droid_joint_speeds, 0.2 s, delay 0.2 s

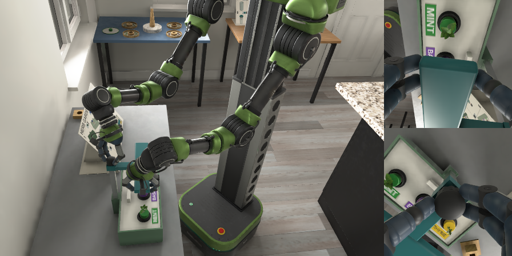R joints -7 39 73 42 -102 93, 698 -73 1103, 16 3 -99, 22 -98 1, 24, tips 0 -21 144, 12 20 146, -12 21 146. L joints -6 31 78 28 -78 156, 674 81 1064, -12 -17 -98, 80 -59 0, 50, tips 0 33 145, 12 -33 146, -12 -34 146. Torso joints 763. Base. Camera 1056 655 1916, -56 -52 -64, -72 70 6

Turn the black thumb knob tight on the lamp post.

[-0.25, -0.14, 0.24, -1.17, 0.68, 1.82, 0.94, 0.000, 0.013, -0.008, 0.000, -0.010, -0.003, 0.000, -0.009, -0.003, 0.00, 0.00, 0.00, 0.00, 0.00, 0.00, 0.72, 0.000, 0.000, 0.000, 0.000, 0.000, 0.000, 0.000, 0.000, 0.000, 0.000, 0.000, 0.000, 0.00]
